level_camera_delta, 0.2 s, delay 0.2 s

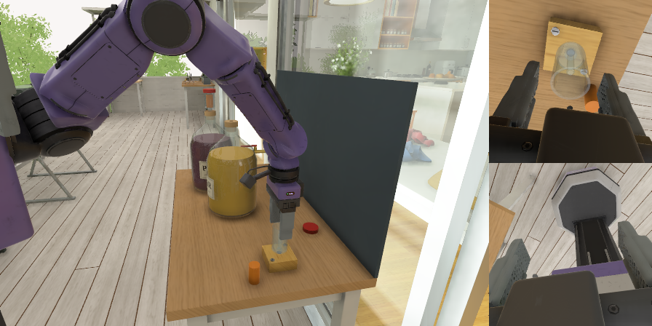R -211 39 162, 0 100 0, -60 0 -80, 94. L 87 369 574, 0 100 0, 21 0 -98, 63. Base. Camera 474, 0 34 94, 100 0 0

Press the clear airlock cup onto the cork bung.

R500500500 L500519500500501500500 B500500500
